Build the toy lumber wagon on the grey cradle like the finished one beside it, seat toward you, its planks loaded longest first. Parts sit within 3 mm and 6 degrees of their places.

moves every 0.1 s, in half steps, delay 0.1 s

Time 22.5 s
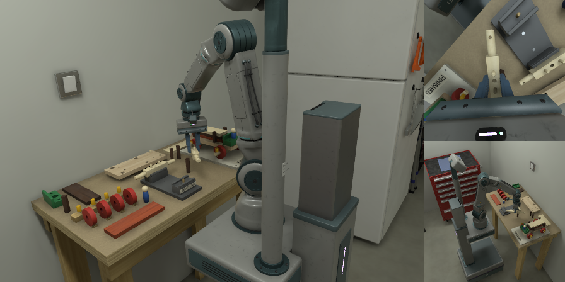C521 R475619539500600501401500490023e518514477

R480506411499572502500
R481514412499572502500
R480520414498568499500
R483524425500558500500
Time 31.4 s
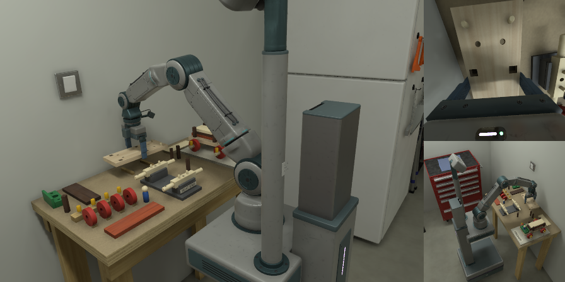C521 R418625562499600501564501423100e478535504

R563460430500570500500
R570474426498576499500
R570484423498578499500
R571492424498578499500
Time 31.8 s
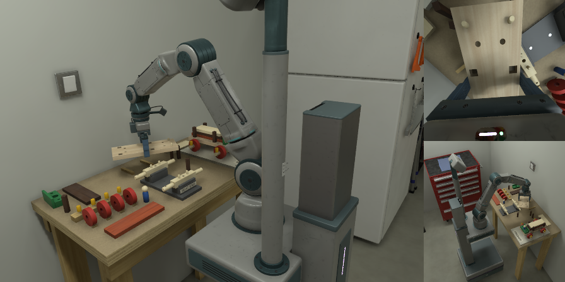C521 R431619547499600501517501401100e489524491

R571498424500578500500
R570504426500578500500
R567508426498576499500
R561512433498568499500
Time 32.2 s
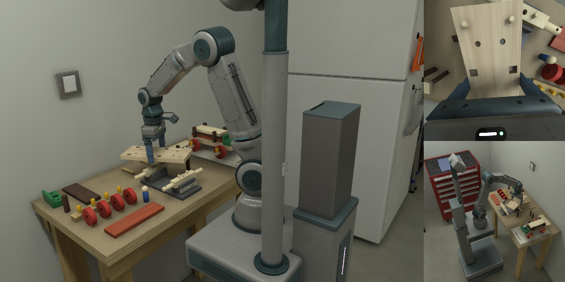C521 R445620531499600501462500407100e503517481

R551516444498558499500
R537518461500540500500
R521516476500524500500
R509510489
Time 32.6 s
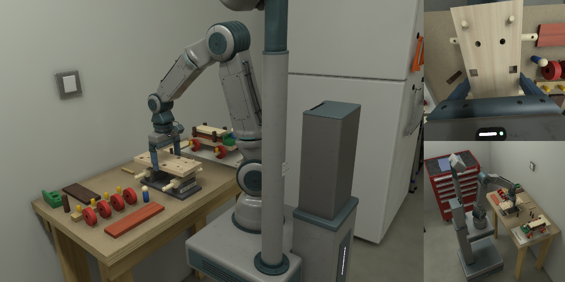C521 R453624522499600501436500423100e510515477

hold
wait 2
R499500502
R499504502
R499506502
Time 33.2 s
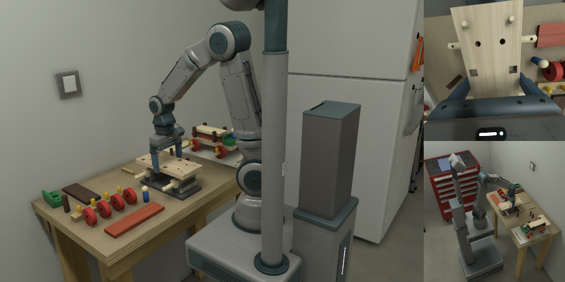C521 R454625522500600500435500424100e509515477

R500508500
R500508500
R500508500
R500508500
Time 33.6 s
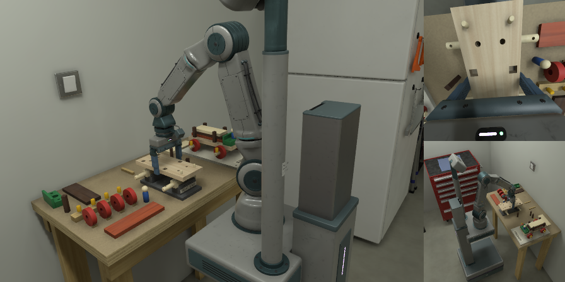C521 R453627522500600500435500424100e508515478

R501508498
R501508498
R500508500
R500506500
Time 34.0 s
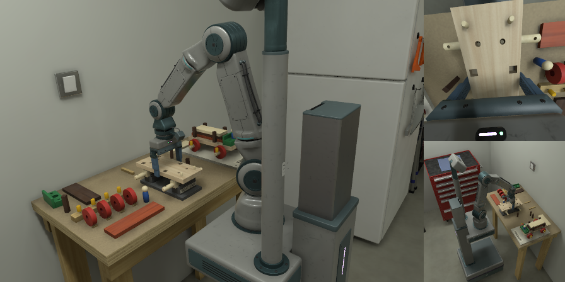C521 R454629522500600500435500424100e507516478

hold
hold
R502500501500500500510
hold
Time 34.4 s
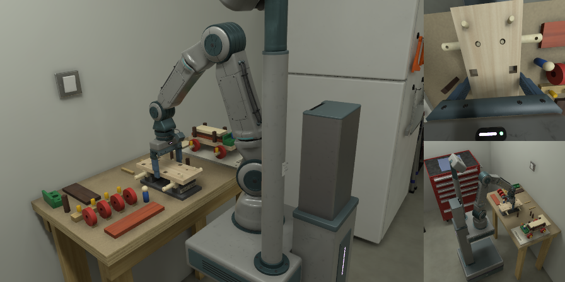C521 R453629522500600500435500424102e506516478

hold
hold
R498494499
R498482499
R494464495500494500500
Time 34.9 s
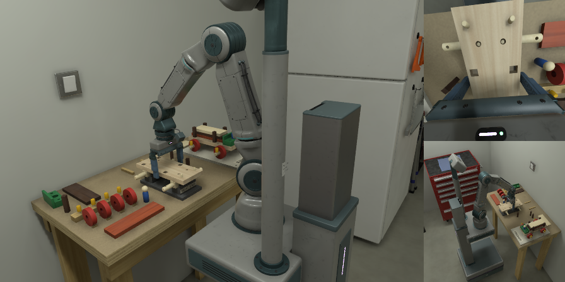C521 R453629522500600500435500424110e507515478

R488446490500484500500
R477442480500468500500
R468450470500450500500
R459468462500438500500
